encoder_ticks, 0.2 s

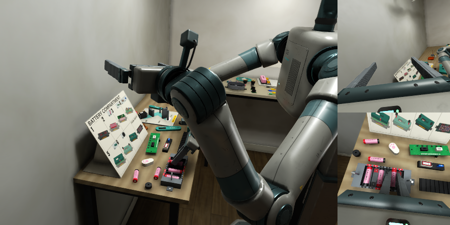R joints 61 12 -102 108 -151 93 110, 537 14 887, 50 -7 -86, -14 -99 0, 18. L joints 40 36 19 103 -83 84 -35, 641 348 1398, 56 -83 -7, -83 -55 -13, 128. Torso joints 865. Camera 519 934 1556, 6 -90 -42, -100 -8 4
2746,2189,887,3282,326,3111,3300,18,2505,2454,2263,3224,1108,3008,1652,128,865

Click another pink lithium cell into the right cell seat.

2744,2189,886,3279,324,3108,3299,0,2505,2454,2263,3223,1108,3008,1652,128,865
